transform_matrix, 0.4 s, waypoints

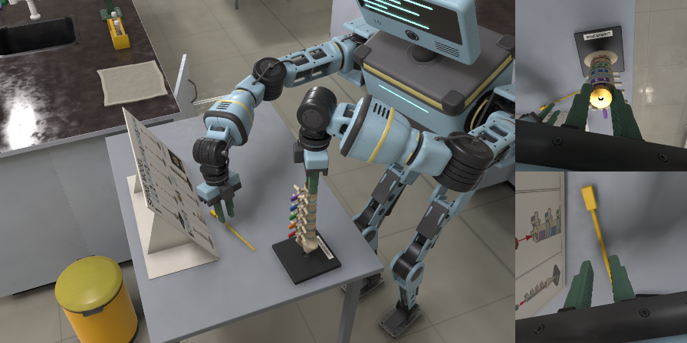R 669 -140 55, -1 20 -98, -100 -7 -1, 22. L 560 75 275, 0 0 -100, 57 82 0, 26. Base. Camera 1137 655 1057, -44 -60 -67, -80 61 -2
right matrix: 0.075 -0.997 -0.008 0.669 -0.976 -0.075 0.205 -0.140 -0.205 -0.008 -0.979 0.055; gripper: 0.022
left matrix: -0.822 0.569 0.001 0.560 0.569 0.822 0.002 0.075 0.001 0.002 -1.000 0.275; gripper: 0.026
base: 0.000 0.000 0.000

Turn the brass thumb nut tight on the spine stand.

right matrix: 0.075 -0.997 -0.008 0.670 -0.976 -0.075 0.204 -0.140 -0.204 -0.007 -0.979 0.055
left matrix: -0.842 0.540 0.003 0.561 0.539 0.842 -0.011 0.076 -0.008 -0.008 -1.000 0.272; gripper: 0.039
base: 0.000 0.000 0.001
